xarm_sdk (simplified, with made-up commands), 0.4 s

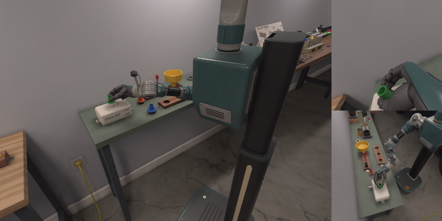R 615 75 942, 55 76 -36, 81 -58 1, 23, tips 15 25 125, 24 64 126, 6 63 126, -11 43 56, -22 42 51. Base. Camera -144 574 1389, 53 -66 -54, -80 -59 -6
arm.set_servo_cartesian([615.3, 74.5, 942.2, 178.2, -69.0, 56.1])
arm.set_gripper_position(208)
arm.move_thumb(15.4, 25.2, 124.6)
arm.move_index(23.8, 63.9, 125.8)
arm.move_middle(5.9, 63.4, 125.9)
arm.move_ring(-10.5, 43.0, 56.1)
arm.move_little(-21.9, 41.6, 50.6)
base.move(0.0, 0.0, 0.0)

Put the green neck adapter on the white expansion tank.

arm.set_servo_cartesian([603.7, 59.8, 975.5, 178.0, -69.0, 56.3])
arm.set_gripper_position(358)
arm.move_thumb(15.3, 17.2, 124.5)
arm.move_index(23.9, 75.1, 125.7)
arm.move_middle(5.9, 74.7, 125.8)
arm.move_ring(-10.5, 43.0, 59.1)
arm.move_little(-21.1, 40.8, 51.3)
base.move(0.0, 0.1, 0.0)
